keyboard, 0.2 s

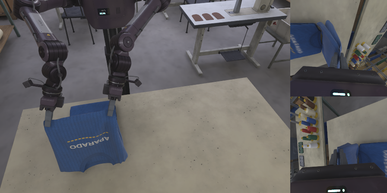R -387 640 458, -24 83 -50, -19 46 87, 8. L -149 640 509, -25 83 -50, 19 -46 -87, 8. Base. Camera 1000, -1 73 68, 100 1 0

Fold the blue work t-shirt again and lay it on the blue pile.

R> a2 f9 w10 k1 L> a2 f10 w9 x1
